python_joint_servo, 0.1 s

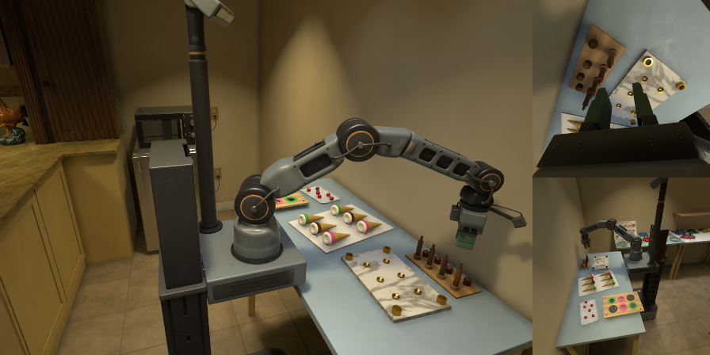R joints 23 48 63 0 68 24, 597 -230 1049, 0 -1 -100, -73 -68 0, 34. Torso joints 580. Base. Camera -158 -756 1522, 29 88 -37, 95 -31 1
arm.servo_j([0.403, 0.841, 1.104, -0.007, 1.194, 0.418])
arm.gripper.move(0.034)
torso.move(0.580)
base.move(0.000, 0.000, 0.000)

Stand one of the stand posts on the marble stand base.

arm.servo_j([0.383, 0.973, 0.991, -0.007, 1.174, 0.473])
